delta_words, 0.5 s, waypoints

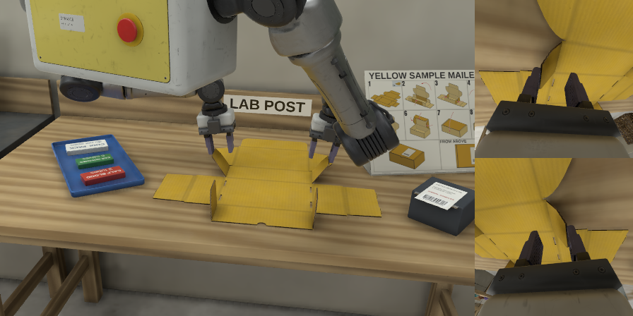R 240 531 1230, -16 99 2, 98 16 -12, 44. L -34 532 1264, 16 99 -2, 98 -16 -12, 45. Base. Camera 608, 1 41 91, 100 -2 0

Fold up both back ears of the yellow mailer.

R left 66 down 2 away 8 tipaway 2 tipleft 18 close 3 L right 64 down 1 near 9 tipnear 2 tipright 18 close 3 B500500500
